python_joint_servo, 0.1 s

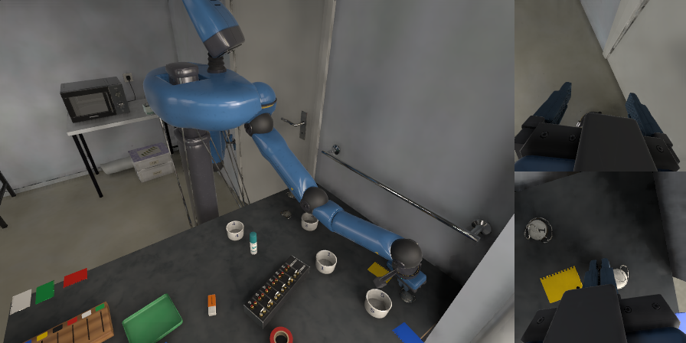R joints 89 54 48 24 -97 -77, 186 -859 769, 40 -5 -91, -13 -99 0, 7. L joints 50 -13 128 0 -92 0, 302 482 667, 25 30 -92, 77 -64 0, 94. Torso joints 469. Base. Camera -480 -992 1534, 48 69 -55, 81 -59 -2
right.servo_j([1.545, 0.934, 0.833, 0.418, -1.686, -1.351])
right.gripper.move(0.007)
left.servo_j([0.874, -0.219, 2.229, -0.001, -1.611, 0.001])
left.gripper.move(0.094)
torso.move(0.469)
base.move(0.000, 0.000, 0.000)

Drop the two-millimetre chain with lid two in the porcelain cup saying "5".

right.servo_j([1.545, 0.933, 0.827, 0.416, -1.680, -1.354])
right.gripper.move(0.009)
